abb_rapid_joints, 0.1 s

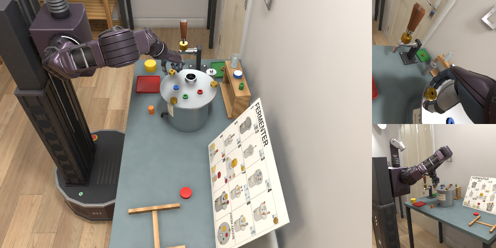R joints 128 31 -127 133 -118 49 -92, 419 -27 944, -1 -1 -100, 90 43 -1, 34, tips 13 16 105, 20 63 106, 6 63 106, -8 34 54, -18 33 49. Torso joints 585. Base. Camera 454 -961 1722, 2 65 -76, 100 -1 1
MoveAbsJ [127.6,31.3,-126.7,133.2,-118.2,49.1,-92.0], vmax, fine, tool0;
g_MoveTo 34.5;
Set_thumb [12.6,15.8,104.6];
Set_index [20.1,62.8,105.8];
Set_middle [5.6,63.0,105.5];
Set_ring [-8.1,34.0,53.8];
Set_little [-18.2,33.3,48.7];
Set_torso [585.5];
Set_base [0.0,0.0,0.0];

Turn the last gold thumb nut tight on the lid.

MoveAbsJ [127.1,36.5,-129.0,128.4,-105.5,32.7,-129.8], vmax, fine, tool0;
g_MoveTo 34.6;
Set_thumb [12.7,15.9,104.6];
Set_index [20.0,63.3,105.7];
Set_middle [5.6,63.1,105.5];
Set_ring [-8.1,34.3,54.7];
Set_little [-18.0,33.3,48.9];
